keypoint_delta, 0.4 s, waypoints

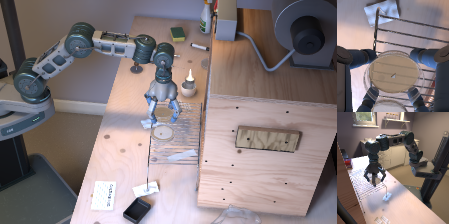R 14 1154 1325, 0 100 0, 79 0 -61, 81, tips 0 -49 157, 51 0 157, 0 51 157, -49 0 157. Camera 1302, 2 66 76, 100 -3 0

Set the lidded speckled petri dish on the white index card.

R495472492511499492488499510t500507499i490500499m500489498r510500498
